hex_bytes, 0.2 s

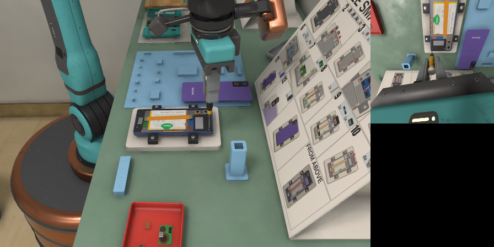R 34 383 521, 0 100 -1, -20 1 98, 15. Camera 1364, -2 66 75, 100 3 0

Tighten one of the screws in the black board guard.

8068117FF7E87FE2D4FFF
